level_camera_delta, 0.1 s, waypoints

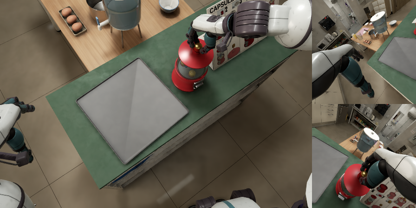R 180 707 498, 0 100 -1, -64 1 77, 21, tips 21 38 153, 34 79 154, 9 79 154. L -335 636 155, 0 100 0, 21 0 -98, 119, tips 21 14 152, 30 -130 154, 6 -130 154. Camera 962, 3 93 36, 100 -3 0

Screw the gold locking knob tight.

R499501500501569499485t502513497i498492498m499493498 L500500501
